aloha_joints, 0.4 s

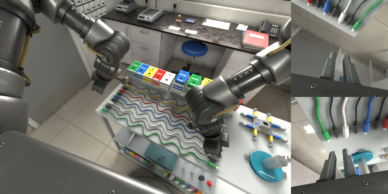R joints 107 -5 -132 124 -69 13 -53, 356 -201 87, -8 -52 -85, 99 -15 0, 16. L joints 119 25 -137 126 -77 -2 -83, 449 364 159, 10 48 -87, -99 -6 -14, 16. Torso joints 746. Base. Camera 122 24 616, 60 20 -78, 32 -95 0
[2.074, 0.432, -2.397, 2.204, -1.345, -0.038, -1.455, 0.15, 1.872, -0.088, -2.310, 2.163, -1.208, 0.221, -0.932, 0.14, 0.746, 0.000, 0.000, 0.000]

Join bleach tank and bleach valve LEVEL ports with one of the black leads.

[1.830, 0.283, -2.455, 2.057, -1.354, -0.166, -1.617, 0.15, 1.812, -0.121, -2.345, 2.100, -1.227, 0.228, -0.932, 0.14, 0.747, 0.000, 0.000, 0.000]
